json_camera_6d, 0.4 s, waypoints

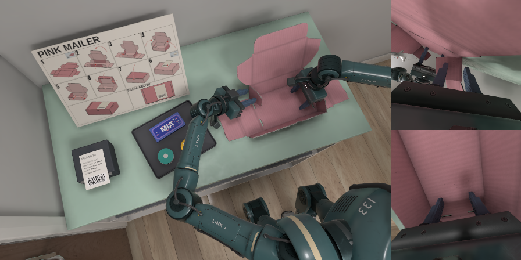R 376 -116 1024, -9 33 94, -34 -90 28, 60. L 190 -120 1002, 81 -28 51, -52 -73 43, 37. Base. Camera 958, 0 -30 -95
{"right": {"position": [0.376, -0.116, 1.024], "rotation": [-0.936, 0.296, -0.188, -0.340, -0.897, 0.281], "gripper": 0.060}, "left": {"position": [0.190, -0.120, 1.002], "rotation": [-0.256, 0.622, 0.740, -0.523, -0.733, 0.435], "gripper": 0.037}, "base": [0.000, 0.000, 0.000]}

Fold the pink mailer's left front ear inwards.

{"right": {"position": [0.376, -0.111, 1.039], "rotation": [-0.935, 0.294, -0.196, -0.342, -0.894, 0.288], "gripper": 0.060}, "left": {"position": [0.130, -0.047, 0.968], "rotation": [-0.375, 0.572, 0.729, -0.538, -0.775, 0.331], "gripper": 0.002}, "base": [0.000, 0.000, 0.000]}
